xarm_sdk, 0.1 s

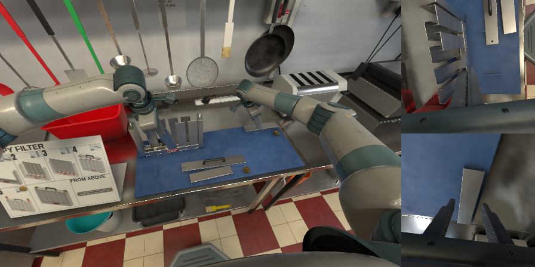R 699 -454 71, 0 -47 -88, 100 0 0, 56. L 573 50 242, 24 -12 -96, -97 -1 -24, 1. Base. Head -12 49. Camera 134 -16 710, 64 -13 -75, -20 -98 0
right.set_servo_cartesian([698.8, -454.3, 71.0, -179.8, 28.1, 89.9])
right.set_gripper_position(375)
left.set_servo_cartesian([573.2, 50.1, 241.7, -166.1, -7.1, -91.3])
left.set_gripper_position(7)
base.move(0.0, 0.0, 0.0)
head.move(-11.5, 48.8)

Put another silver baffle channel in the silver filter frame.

right.set_servo_cartesian([699.2, -468.4, 42.3, -179.9, 28.1, 89.6])
left.set_servo_cartesian([589.8, 49.7, 232.1, -166.0, -7.1, -91.3])
left.set_gripper_position(0)
head.move(-11.4, 48.7)
